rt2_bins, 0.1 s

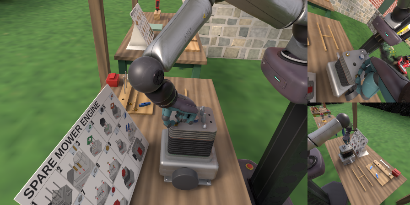R 478 229 216, 0 0 -100, -82 -58 0, 2, tips 18 35 106, 19 58 108, 7 45 63, -10 43 56, -22 42 51. Base. Camera 527 687 628, 4 -81 -59, -100 -6 3

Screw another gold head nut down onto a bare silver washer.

0 128 128 128 128 128 168 242 128 126 128 128 130 128 128 128 128 128 128 128 128 128 128 128 128 128
